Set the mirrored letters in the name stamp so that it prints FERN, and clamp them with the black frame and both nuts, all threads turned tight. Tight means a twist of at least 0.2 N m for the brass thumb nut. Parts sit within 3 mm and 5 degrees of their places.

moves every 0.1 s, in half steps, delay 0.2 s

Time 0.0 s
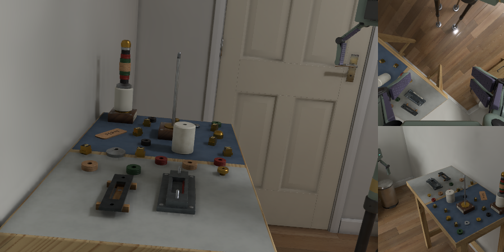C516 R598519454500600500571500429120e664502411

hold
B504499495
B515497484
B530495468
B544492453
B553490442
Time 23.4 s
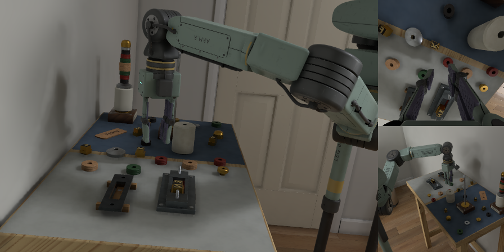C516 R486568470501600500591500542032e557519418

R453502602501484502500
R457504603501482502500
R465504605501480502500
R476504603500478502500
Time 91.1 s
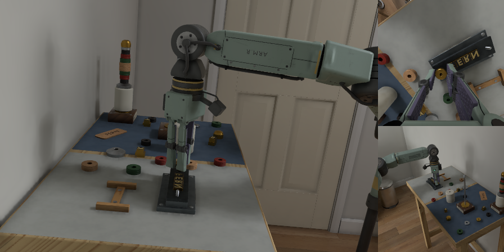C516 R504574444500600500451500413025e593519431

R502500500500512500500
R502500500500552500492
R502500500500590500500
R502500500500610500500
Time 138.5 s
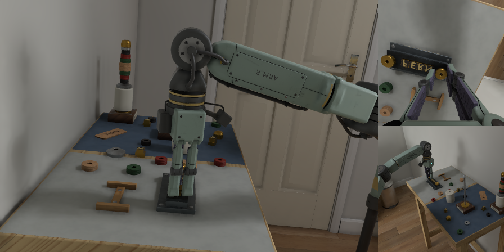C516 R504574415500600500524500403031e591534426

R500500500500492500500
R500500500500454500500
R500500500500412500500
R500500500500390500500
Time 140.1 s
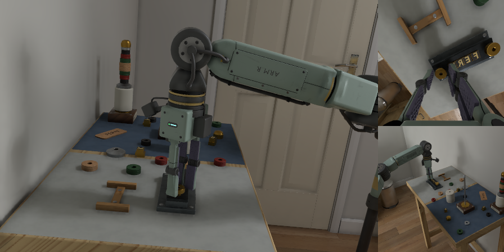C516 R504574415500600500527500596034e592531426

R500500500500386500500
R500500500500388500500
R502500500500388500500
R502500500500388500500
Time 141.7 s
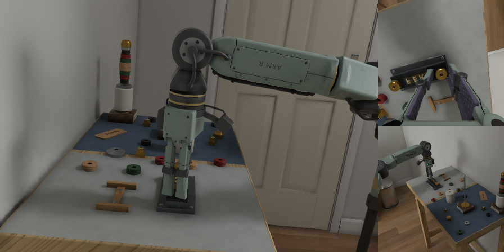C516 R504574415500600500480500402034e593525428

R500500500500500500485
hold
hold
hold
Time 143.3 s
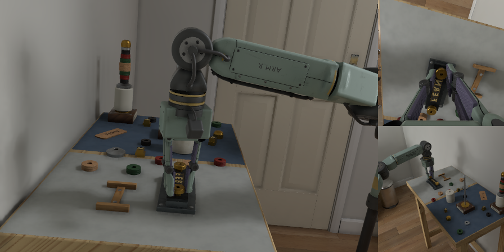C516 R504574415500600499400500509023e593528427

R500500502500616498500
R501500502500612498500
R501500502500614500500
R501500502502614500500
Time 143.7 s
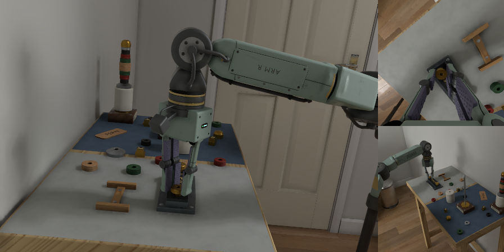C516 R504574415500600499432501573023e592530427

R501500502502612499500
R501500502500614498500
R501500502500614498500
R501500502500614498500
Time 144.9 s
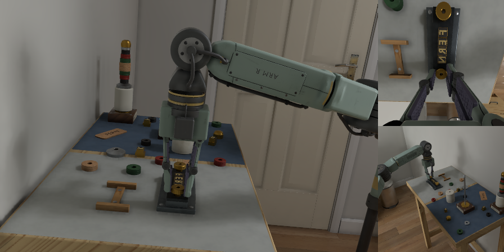C516 R504574415500600500596500471023e591533426

R502500500500612500500
R502500500500612500500
R502500500500604500500
R502500500500564500500
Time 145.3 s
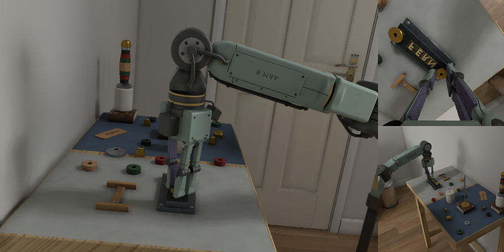C516 R504574415500600500551500414023e592534426

R502500500500526498500
hold
hold
R500500500500500500510
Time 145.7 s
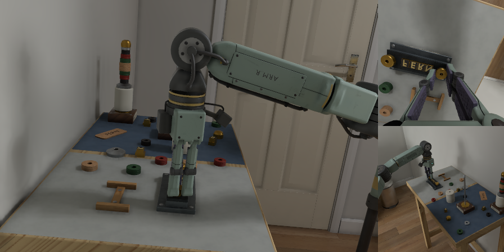C516 R504574415500600500524500403023e591534426

hold
hold
hold
R500500500500492500500
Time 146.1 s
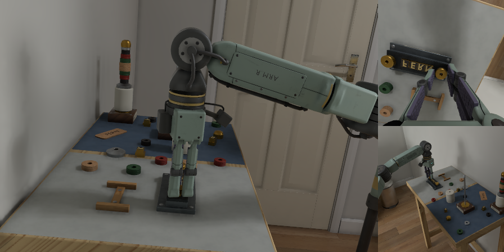C516 R504574415500600500524500403034e591534426

R500500500500452500500
R500500500500412500500
R500500500500390500500
R500500500500388500500
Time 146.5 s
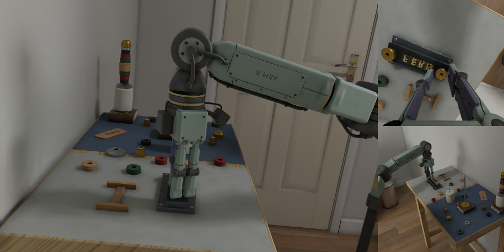C516 R504574415500600500554500416033e591534426

R500500500500388500500
R500500500500388500500
R500498500500386500500
R500500498500388500500
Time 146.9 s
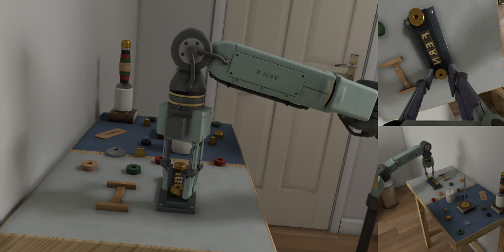C516 R504575415500600500599500484033e592533426

R500500498500388500500
R500500500500388500500
R500500500500388500500
R500500500500386500500
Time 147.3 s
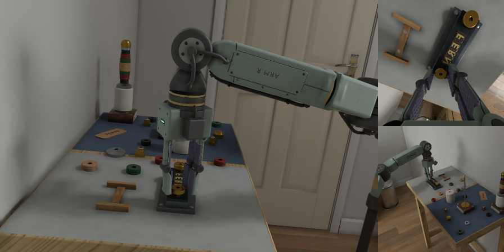C516 R504574415500600500579500562033e592532426

R500500500500386500500
R500500500500390500500
R500500500500386500500
R500500500500396500500
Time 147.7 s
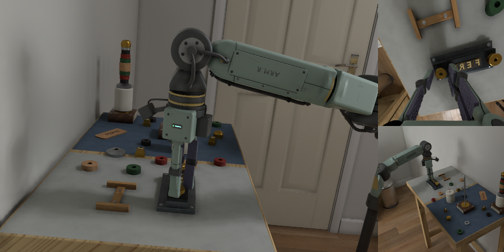C516 R504574415500600500507500600033e592531426

R500500500500432500500
hold
hold
R500500500500500500479
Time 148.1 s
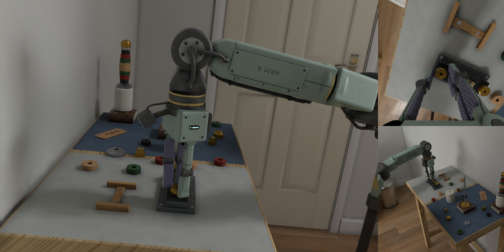C516 R504574415500600500458500591033e592530427

hold
hold
hold
hold
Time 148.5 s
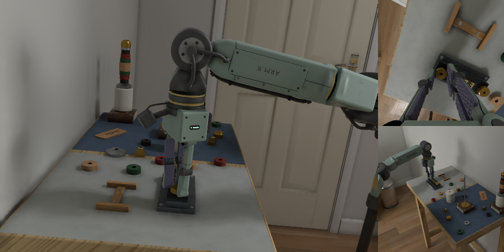C516 R504574415500600500458500591024e592530427

hold
R500500500500508500500
R500500500500540500500
R500500500500576500500
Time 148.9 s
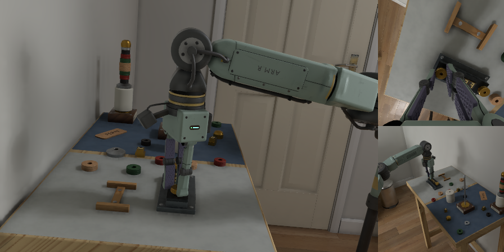C516 R504574415500600500460500591023e592530427

R500500502500592500500
R500500502500598500500
R500500502500596500500
R500500502500596500500
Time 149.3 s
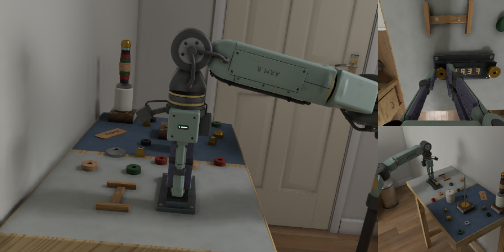C516 R504574415500600500521500598023e592531426

R500500502500598500500
R501500502500598500500
R501500502500598500500
R501500502500592500500
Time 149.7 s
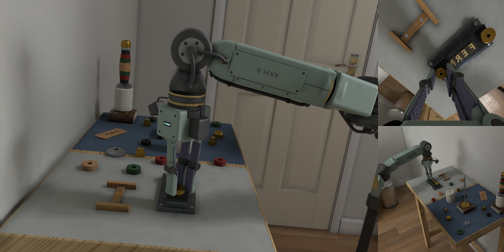C516 R504575415500600500580500560023e592532426

R501500502500582500500
R501500502500566498500
R502500500500548498500
R502500500500532500500
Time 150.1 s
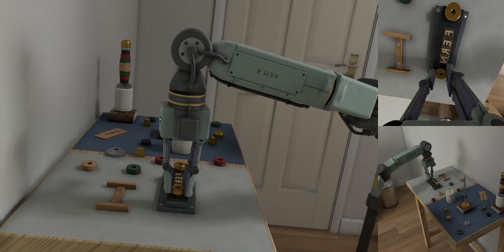C516 R504575415500600500600500501023e592533426

R502500500500520500500
hold
hold
R500500498500532500500
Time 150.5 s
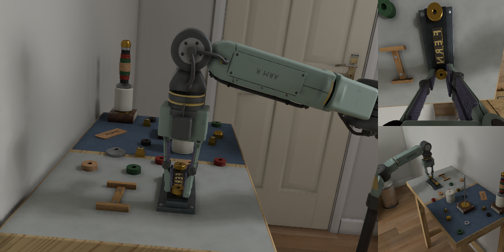C516 R504575415500600500599500489023e592533426

R500500498500564500500
R500500498500580500500
R500500500500582500500
R500500500500582500500
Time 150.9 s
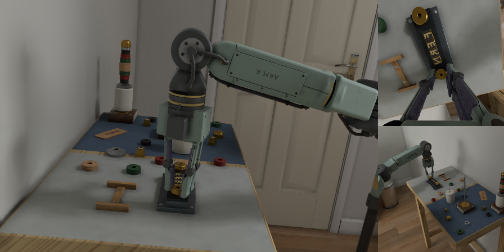C516 R504575415500600500586500449023e592533426

R500500500500582500500
R502500500500572500500
R502500500500562500500
R502500500498548500500
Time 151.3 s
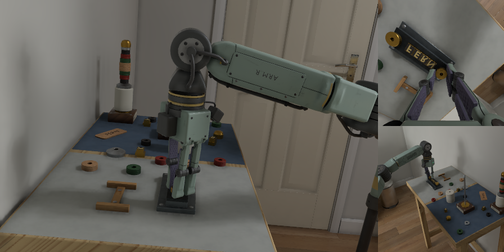C516 R504575415500600500551500414024e591534426

R500500500498534500500
R500500500500518500500
hold
R500498500500502500500
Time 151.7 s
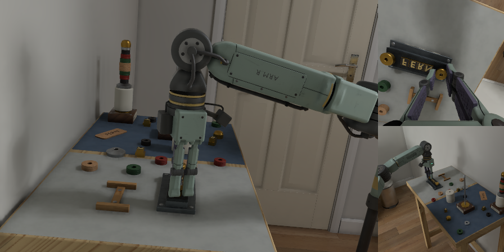C516 R504575415500600500527500404023e592534426

hold
R500498500500502500510
R500498500500502500509
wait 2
R500500500
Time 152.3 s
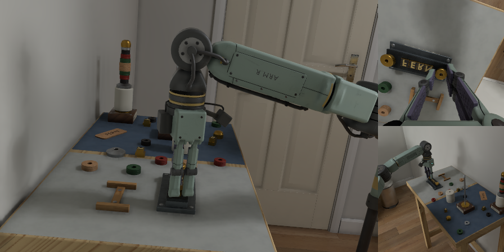C516 R504574415500600500526500403032e591534426

R500488500
R500472500500500500528
R505444503
R513420507
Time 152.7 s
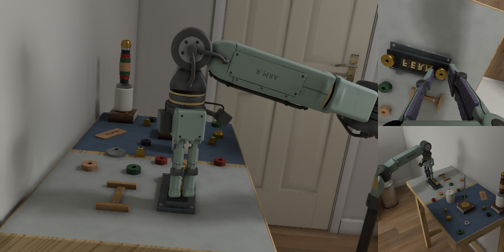C516 R504573415500600500526500403032e591532426

R533410517
R553416526
R560434526
R556454525
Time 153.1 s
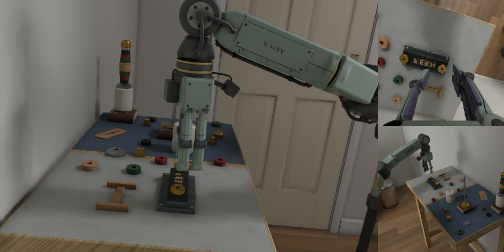C516 R509556418500600499526500403060e595524427

R541476519
R526486513
hold
R504500501
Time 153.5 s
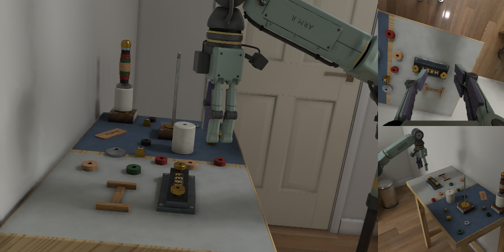C516 R519547423500600499526499403060e603520423

hold
hold
hold
hold
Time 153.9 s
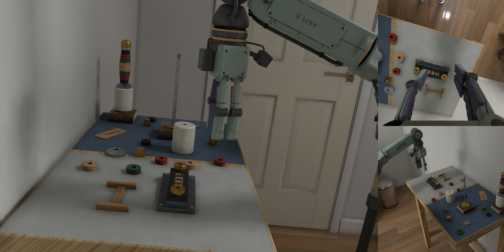C516 R520547423500600500526500403060e603520423

hold
hold
hold
hold
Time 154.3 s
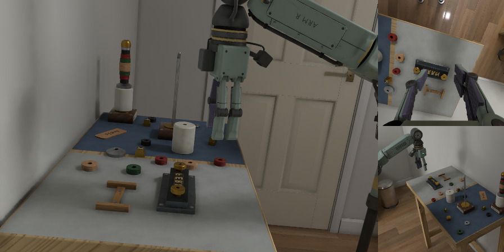C516 R520547423500600500526500403060e603520423

hold
hold
hold
hold
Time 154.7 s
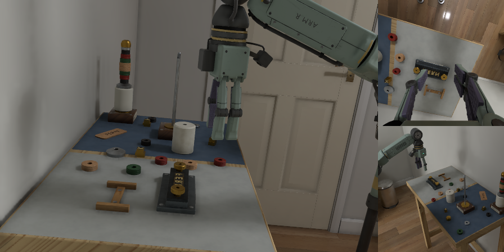C516 R520547423500600500526500403060e603520423

done
